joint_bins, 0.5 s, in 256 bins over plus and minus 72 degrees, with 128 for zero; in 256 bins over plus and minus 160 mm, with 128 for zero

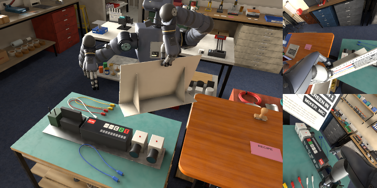R joints -18 55 61 137 77 -105 15, 322 -430 342, 0 0 -100, 100 0 0, 96, tips 15 -12 123, 24 105 124, 6 106 125, -10 40 66, -21 39 60. L joints 125 -5 -90 54 104 -104 78, 518 -85 542, -32 -12 -94, -89 -29 34, 0, tips 14 -40 124, 24 -51 124, 9 -53 124, -10 -43 56, -22 -41 51. Torso joints 790. Base. Camera 1315 -339 979, -78 15 -60, 16 99 4

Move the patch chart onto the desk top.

128 128 128 128 128 128 128 255 128 128 128 128 128 128 128 128 128 128 128 128 128 128 128 126 148 121 131 126 126 129 0 129 128 128 128 128 128 128 128 128 128 128 128 128 128 128 128 128 128 128
